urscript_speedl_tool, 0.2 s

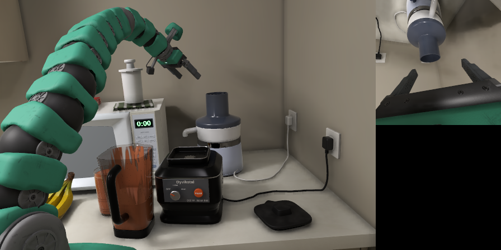R -6 70 1179, 58 69 43, -60 0 80, 110. Camera 477, -2 22 98, 100 7 0

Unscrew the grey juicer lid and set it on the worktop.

speedl(in_tool([0.014, -0.099, 0.179, 0.16, 0.14, 0.15]), a=5)
rq_move(0)
